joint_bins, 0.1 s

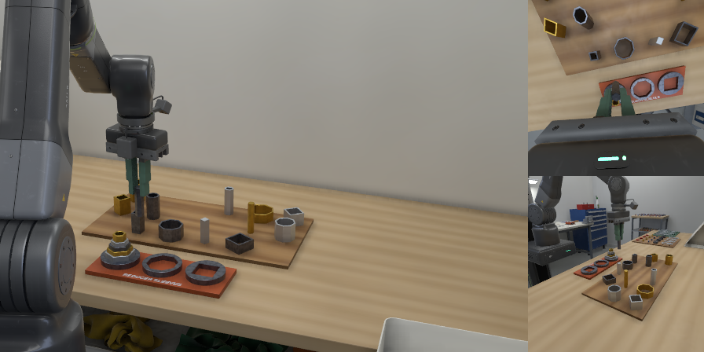R joints -16 38 88 0 54 24, 550 76 941, 1 0 -100, -12 -99 0, 14. Torso joints 461. Base. Camera -599 -496 1476, 90 25 -37, 28 -96 3

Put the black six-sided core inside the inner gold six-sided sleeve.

124 123 137 127 123 126 17 128 128 128 128
